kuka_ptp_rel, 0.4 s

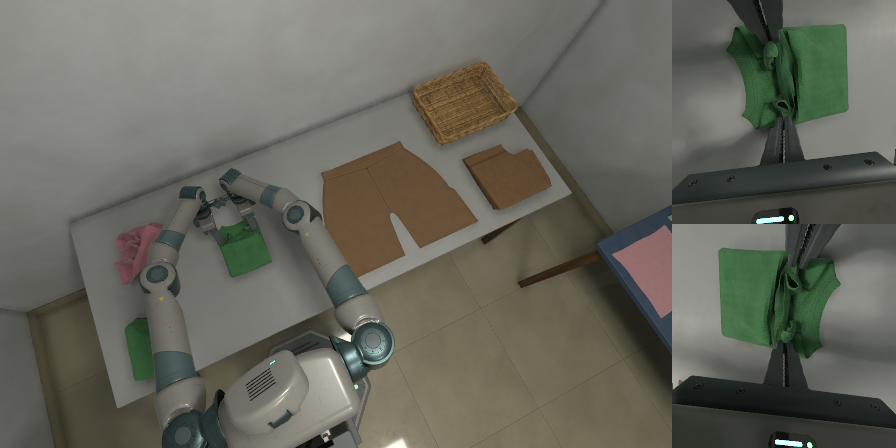R joints 80 2 -111 37 113 -85 -58, 688 -69 37, -34 1 -94, 94 0 -34, 4. L joints 79 3 -106 37 107 -88 -58, 688 74 37, -34 0 -94, -94 0 34, 4. Torso joints 768. Base. Camera 97 -115 1519, 29 -17 -94, -43 -90 3

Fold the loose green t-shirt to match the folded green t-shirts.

R: PTP_REL {A1 0.41, A2 0.59, A3 -0.30, A4 1.70, A5 -0.72, A6 1.31, A7 1.12}
R: GRIP(6.0)
L: PTP_REL {A1 0.49, A2 0.82, A3 -0.23, A4 2.36, A5 -0.77, A6 1.44, A7 1.54}
L: GRIP(6.4)
